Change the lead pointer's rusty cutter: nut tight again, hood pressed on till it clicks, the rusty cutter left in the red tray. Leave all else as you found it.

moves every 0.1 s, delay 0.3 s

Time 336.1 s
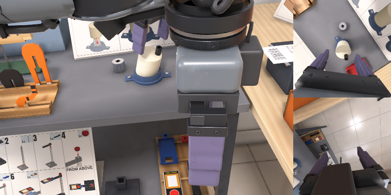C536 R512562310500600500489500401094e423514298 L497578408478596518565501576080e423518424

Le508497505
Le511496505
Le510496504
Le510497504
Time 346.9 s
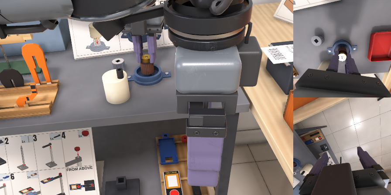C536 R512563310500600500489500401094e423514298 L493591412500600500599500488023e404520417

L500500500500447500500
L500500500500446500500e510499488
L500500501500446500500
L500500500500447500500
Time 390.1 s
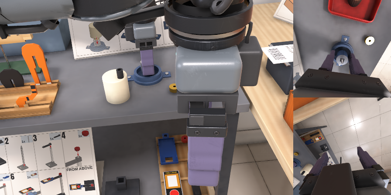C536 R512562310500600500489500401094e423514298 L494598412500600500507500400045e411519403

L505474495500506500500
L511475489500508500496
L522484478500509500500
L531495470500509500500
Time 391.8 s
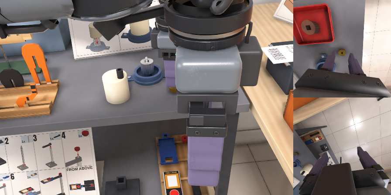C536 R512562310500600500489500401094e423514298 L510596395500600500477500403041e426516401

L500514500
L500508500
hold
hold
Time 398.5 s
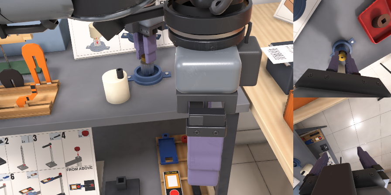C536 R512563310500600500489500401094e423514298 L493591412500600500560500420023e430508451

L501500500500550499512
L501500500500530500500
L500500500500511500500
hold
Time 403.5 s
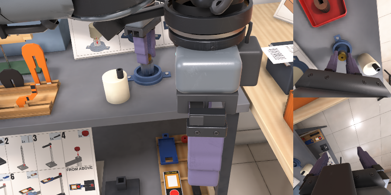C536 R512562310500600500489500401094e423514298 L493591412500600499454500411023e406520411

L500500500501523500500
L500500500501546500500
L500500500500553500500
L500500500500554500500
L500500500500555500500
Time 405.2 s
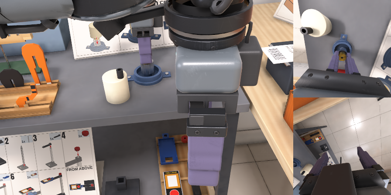C536 R512562310500600500489500401094e423514298 L493591412500600500510500600023e409520422

L501500500500554499500
L501500499500554500500
L501500499500554500500
L501500499500554500500
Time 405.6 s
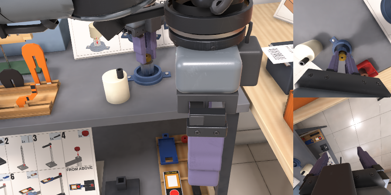C536 R512562310500600500489500401094e423514298 L493591412500600500574500568023e415519429

L501500499500553499500
L501500499500553499500
L500500499500554500500
L500500499500554500500
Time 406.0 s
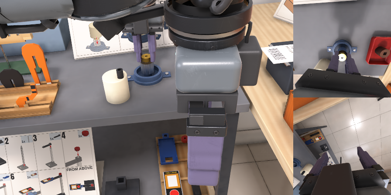C536 R512562310500600500489500401094e423514298 L493591412500600500599500490023e423514441

L500500499500554500500e512488516
L500500500500554500500
L500500500500554500500
L500500500500554500500
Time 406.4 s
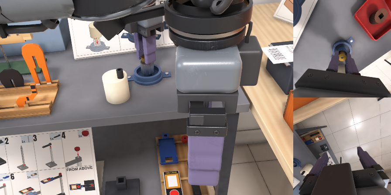C536 R512563310500600500489500401094e423514298 L493591412500600500550500414023e431508452

L500500500500550500512e510490509
L500500500500530500500
L500500500500510500500
hold
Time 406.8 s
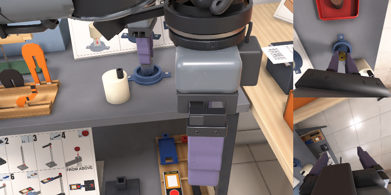C536 R512562310500600500489500401094e423514298 L493591412500600500479500402023e437502457

hold
hold
hold
hold
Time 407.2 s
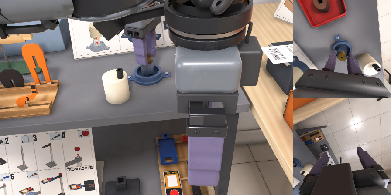C536 R512562310500600500489500401094e423514298 L493591412500600500453500411035e439500458

L500500500500477500500
L500500500500453500500
L500501500500446500500
L500500500500446500500e486514487
L500500500500446500500
L500500500500446500500
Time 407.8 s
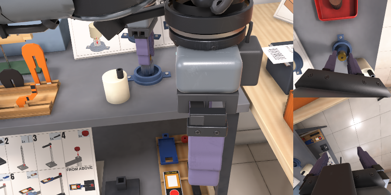C536 R512562310500600500489500401094e423514298 L493591412500600500488500401035e437503457

L500500500500446500500e486513482
L500500500500446500500
L499501499501447500500
L500500500501446500500e485513475
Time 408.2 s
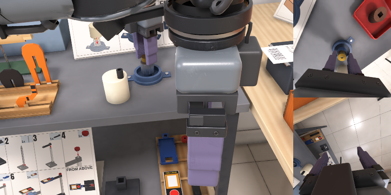C536 R512562310500600500489500401094e423514298 L493591412500600500557500418035e431508451

L501500500500446500500
L500500500500447500500
L500500500500447500500
L500500500500446500500
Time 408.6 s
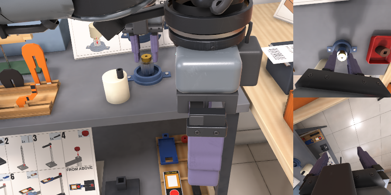C536 R512562310500600500489500401094e423514298 L493591412500600500600500498035e423514442

L500500500501446500500
L500500500501447500500
L500500500500447500500
L500500500500447500500
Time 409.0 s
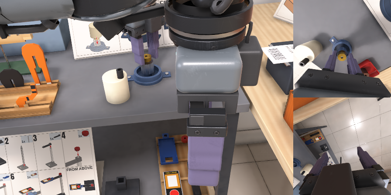C536 R512562310500600500489500401094e423514298 L493591412500600499568501573035e416518430

L501500500501447499500
L500500500501446500500
L500499500500446500500
L500500499500447499500
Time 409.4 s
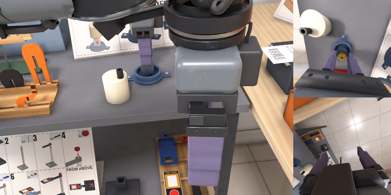C536 R512562310500600500489500401094e423514298 L493591412499600499491501600035e409520422

L500500500501447500500
L501500501501447500500
L501500500500447499500
L500500500500446500500
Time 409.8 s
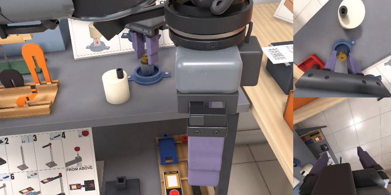C536 R512562310500600500489500401094e423514298 L493591412500600499420500560035e405520418

L499500500500446500500
L501500500501447500500
L500500500501447500500
L500500500500450500500e504500495
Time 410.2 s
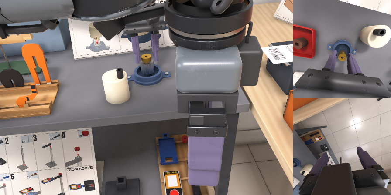C536 R512562310500600500489500401094e423514298 L493591412500600499402500480035e404520415

L500500500500469500500
hold
hold
L500500500500500500465
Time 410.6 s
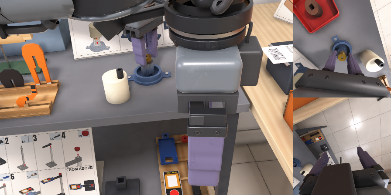C536 R512562310500600500489500401094e423514298 L493591412500600500439500421035e406520411

hold
hold
hold
hold
hold
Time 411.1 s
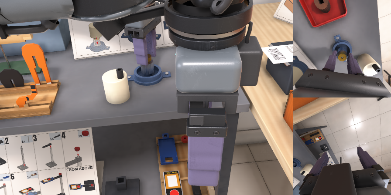C536 R512562310500600500489500401094e423514298 L493591412500600500455500411035e406520411

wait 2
L500500501500524500500
L500500501500547500500
L500500501501554500500
L500500501501555500500
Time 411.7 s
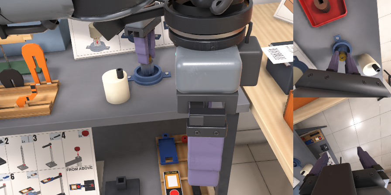C536 R512562310500600500489500401094e423514298 L493591412500600500454500411023e406520411

L500500501500555500500
L500500501500554500500
L500500501500554500500
L500500501500555500500
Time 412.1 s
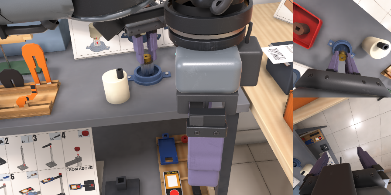C536 R512562310500600500489500401094e423514298 L493591412500600500405500468023e404521415

L501500501500555500500
L501500501500554500500
L501500500500554499500e508499513
L501500500500555499500
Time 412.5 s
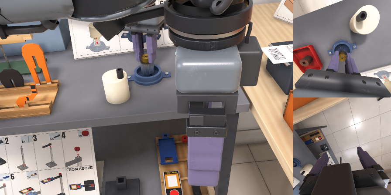C536 R512562310500600500489500401094e423514298 L493591412500600499413500549023e404521417

L501500500500555500500
L501500500500555500500
L501500500500555499500
L501500500500554499500
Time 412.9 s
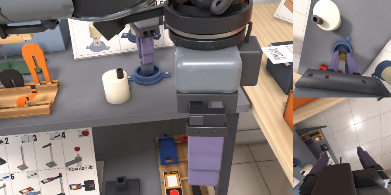C536 R512562310500600500489500401094e423514298 L493591412499600500478500598023e408520422

L501500499500554499500
L501500499500555499500
L501500499500555500500
L501500499500555500500
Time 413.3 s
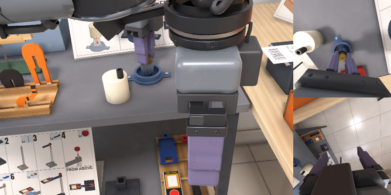C536 R512562310500600500489500401094e423514298 L493591412500600500558500582023e414519428

L501500499500555499500
L501500499500554499500
L500500499500554500500
L500500499500554500500
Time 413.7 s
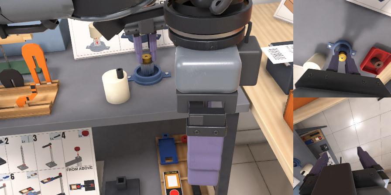C536 R512563311500600500489500401094e423514298 L493591412500600500598500522023e422515440

L500500499500554500500e512488517
L500500499500554500500
L500500499500554500500
L500500499500554500500
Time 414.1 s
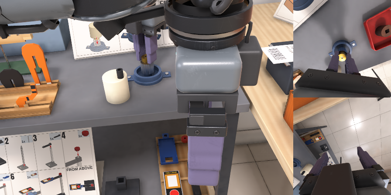C536 R512563310500600500489500401094e423514298 L493591412500600500575500433023e430509450

L500500499500553500500e510489511
L500500500500550500512
L500500500500531500500
L500500500500510500500
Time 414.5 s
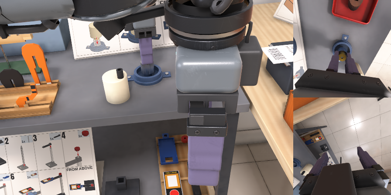C536 R512562310500600500489500401094e423514298 L493591412500600500500500400023e436503456

hold
hold
hold
hold
